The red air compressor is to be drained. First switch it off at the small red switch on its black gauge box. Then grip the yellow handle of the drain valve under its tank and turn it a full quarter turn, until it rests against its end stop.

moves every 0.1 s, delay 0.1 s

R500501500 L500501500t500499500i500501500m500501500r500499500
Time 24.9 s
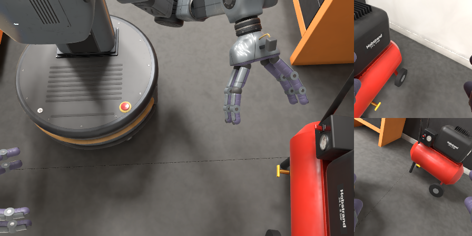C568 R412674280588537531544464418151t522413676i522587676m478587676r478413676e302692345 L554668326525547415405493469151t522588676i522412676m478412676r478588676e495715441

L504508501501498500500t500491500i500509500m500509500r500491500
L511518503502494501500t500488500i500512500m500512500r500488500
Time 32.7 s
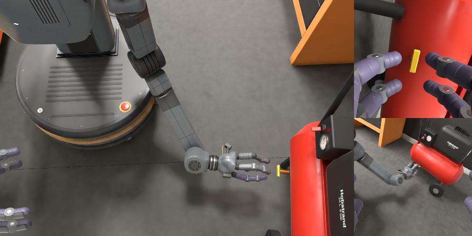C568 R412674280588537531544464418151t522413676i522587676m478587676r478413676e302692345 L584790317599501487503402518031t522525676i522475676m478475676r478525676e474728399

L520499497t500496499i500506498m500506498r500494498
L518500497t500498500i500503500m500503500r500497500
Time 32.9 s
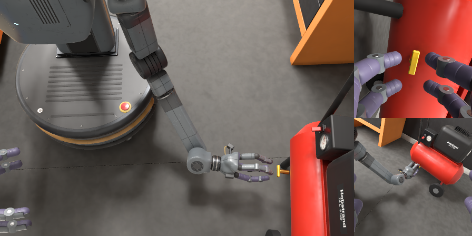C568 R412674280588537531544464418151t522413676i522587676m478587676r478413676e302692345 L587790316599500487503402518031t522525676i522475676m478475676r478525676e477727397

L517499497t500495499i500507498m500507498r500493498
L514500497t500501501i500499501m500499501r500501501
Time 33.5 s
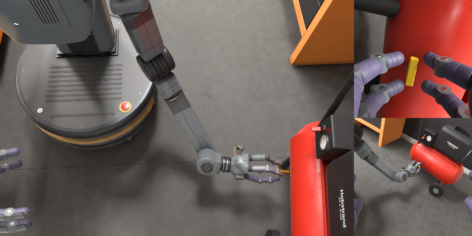C568 R412674280588537531544464418151t522413676i522587676m478587676r478413676e302692345 L595789315599501487503402518025t522522676i522478676m478478676r478522676e482726394

Lt500494499i500505500m500505500r500495500
Lt500494500i500505500m500505500r500495500
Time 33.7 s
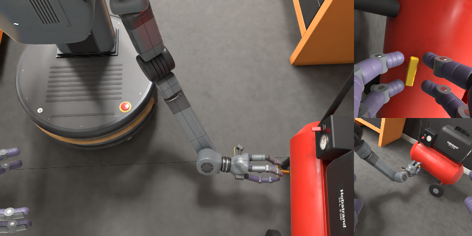C568 R412674280588537531544464418151t522413676i522587676m478587676r478413676e302692345 L595789315599501487503402518022t522520676i522479676m478479676r478521676e482726394

Lt500495500i500505500m500500499r500495500
Lt500499500i500505500m500500499r500495500
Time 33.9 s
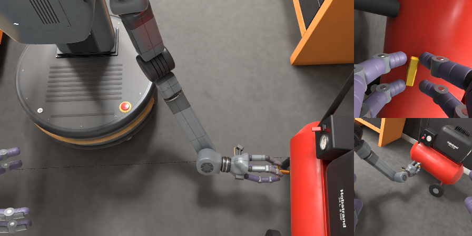C568 R412674280588537531544464418151t522413676i522587676m478587676r478413676e302692345 L595789315599501487503402517015t522517676i522482676m478480676r478518676e482726394

Lt500501500i500505500r500495500
L500502500i500505500r500495500
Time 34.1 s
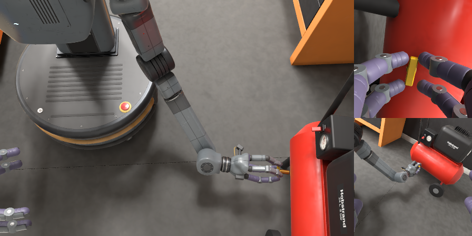C568 R412674280588537531544464418151t522413676i522587676m478587676r478413676e302692345 L595789315599501487503402517012t522516676i522485676m478479676r478515676e482726394

Li500505500m500500501r500495500
Li500502500r500495500
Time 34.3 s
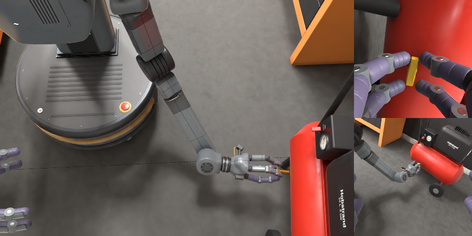C568 R412674280588537531544464418151t522413676i522587676m478587676r478413676e302692345 L595789315599501487503402517011t522517676i522487676m478479676r478512676e482726394

Li500500499r500495500
Lt500494498i500508496m500508497r500494497
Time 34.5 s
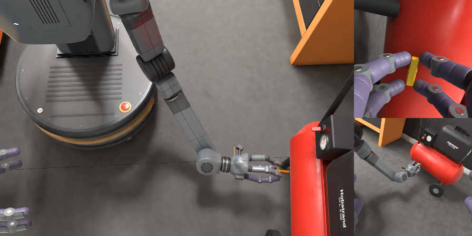C568 R412674280588537531544464418151t522413676i522587676m478587676r478413676e302692345 L595789315599501487503402518011t522518676i522488677m478479677r478510676e482726394

Lt500485494i500522490m500521491r500481490
Lt500477489i500534482m500532484r500470482
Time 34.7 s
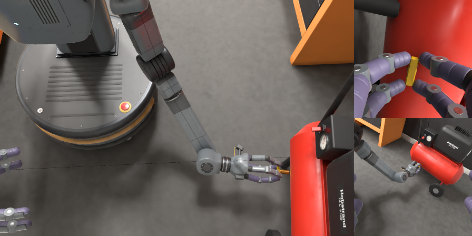C568 R412674280588537531544464418151t522413676i522587676m478587676r478413676e302692345 L595789315599501487503402518009t522516676i522488676m478481676r478508676e482726394

Lt500476488i500536480m500534483r500468480
L499501500502500499500i500535480
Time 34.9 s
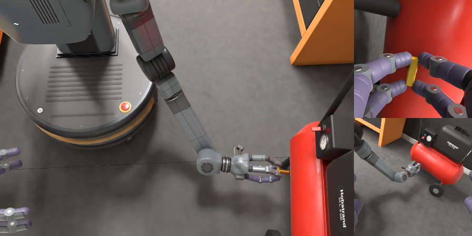C568 R412674280588537531544464418151t522413676i522587676m478587676r478413676e302692345 L595789315599501487503402518006t522515675i522490675m478483675r478507675e482726394

L499501500507500499500m500532484r500469481
L499501500514500498500
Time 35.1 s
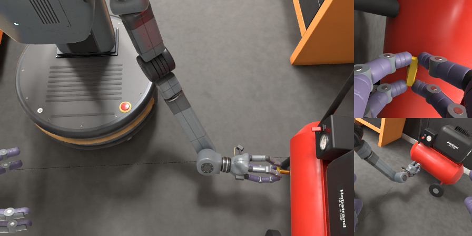C568 R412674280588537531544464418151t522413676i522587676m478587676r478413676e302692345 L595789315599500487502401515006t522514675i522489675m478483675r478507675e483726394

L499501500523500497500e494502500
L499501500531500496500
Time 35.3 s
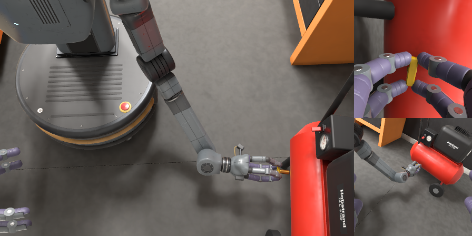C568 R412674280588537531544464418151t522413676i522587676m478587676r478413676e302692345 L595789315599500488501400503005t522514675i522489676m478483675r478507675e482726394

L499501501536500495500
L499501501539500495500
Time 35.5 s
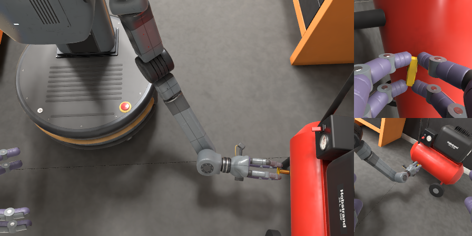C568 R412674280588537531544465418151t522413676i522587676m478587676r478413676e302692345 L595789315599501488498402479005t522514675i522489676m478483675r478507675e481726393

L499500501541500495500
L499500501541500494500e493501500
